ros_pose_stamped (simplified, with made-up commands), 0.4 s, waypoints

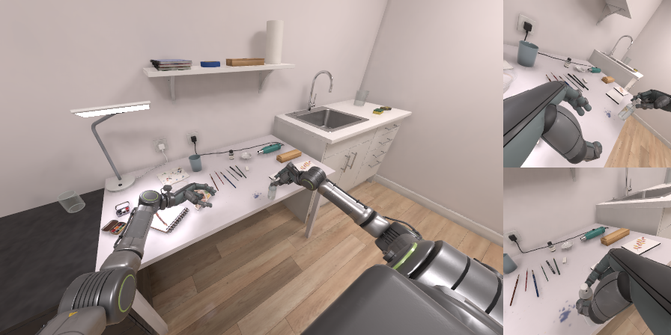R 666 -518 111, 53 48 -70, 67 -75 0, 13, tips 18 33 148, 18 74 149, 8 53 74, -12 51 66, -26 49 61. L 731 -199 102, -47 -75 -46, -85 53 0, 64, tips 18 -15 148, 28 -97 149, 7 -97 149, -12 -48 78, -25 -47 71. Head -32 34. Camera 131 -50 674, 70 -44 -56, -53 -85 0
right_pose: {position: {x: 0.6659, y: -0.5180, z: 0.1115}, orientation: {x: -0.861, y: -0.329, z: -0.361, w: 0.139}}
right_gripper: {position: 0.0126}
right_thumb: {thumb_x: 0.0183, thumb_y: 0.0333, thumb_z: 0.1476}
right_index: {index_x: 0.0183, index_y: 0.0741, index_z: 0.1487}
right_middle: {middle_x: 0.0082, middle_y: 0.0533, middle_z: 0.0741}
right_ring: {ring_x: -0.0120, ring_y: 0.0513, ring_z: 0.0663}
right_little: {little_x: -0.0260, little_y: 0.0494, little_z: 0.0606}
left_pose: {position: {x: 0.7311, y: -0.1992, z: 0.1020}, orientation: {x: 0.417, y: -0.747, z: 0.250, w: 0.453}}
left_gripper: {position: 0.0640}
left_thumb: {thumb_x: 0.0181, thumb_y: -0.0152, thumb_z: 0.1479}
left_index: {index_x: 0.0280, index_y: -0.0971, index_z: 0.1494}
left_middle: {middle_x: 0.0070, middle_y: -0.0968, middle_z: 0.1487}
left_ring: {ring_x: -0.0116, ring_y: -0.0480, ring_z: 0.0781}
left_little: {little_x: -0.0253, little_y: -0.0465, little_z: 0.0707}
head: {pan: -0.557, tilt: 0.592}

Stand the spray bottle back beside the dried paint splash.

right_pose: {position: {x: 0.6646, y: -0.5189, z: 0.1126}, orientation: {x: -0.860, y: -0.332, z: -0.361, w: 0.141}}
right_gripper: {position: 0.0151}
right_thumb: {thumb_x: 0.0186, thumb_y: 0.0312, thumb_z: 0.1478}
right_index: {index_x: 0.0182, index_y: 0.0758, index_z: 0.1488}
right_middle: {middle_x: 0.0082, middle_y: 0.0534, middle_z: 0.0741}
right_ring: {ring_x: -0.0122, ring_y: 0.0516, ring_z: 0.0659}
right_little: {little_x: -0.0251, little_y: 0.0485, little_z: 0.0612}
left_pose: {position: {x: 0.7313, y: -0.1995, z: 0.1018}, orientation: {x: 0.417, y: -0.747, z: 0.250, w: 0.453}}
left_gripper: {position: 0.0644}
left_thumb: {thumb_x: 0.0181, thumb_y: -0.0150, thumb_z: 0.1479}
left_index: {index_x: 0.0280, index_y: -0.0970, index_z: 0.1495}
left_ring: {ring_x: -0.0116, ring_y: -0.0480, ring_z: 0.0783}
left_little: {little_x: -0.0249, little_y: -0.0465, little_z: 0.0713}
